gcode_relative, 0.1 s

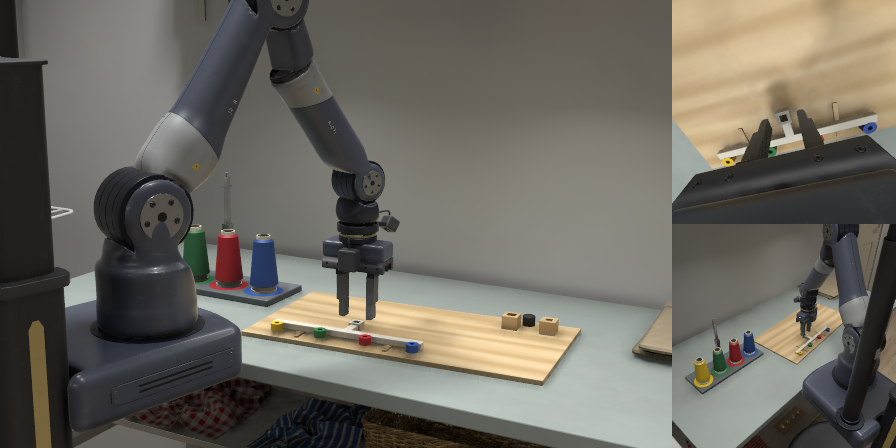R 436 -78 49, 0 0 -100, 28 -96 0, 39. Camera -758 -1106 544, 73 65 -21, 67 -74 0

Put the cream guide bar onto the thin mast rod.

G91 G1 X-0.3 Y0.2 Z-5.8
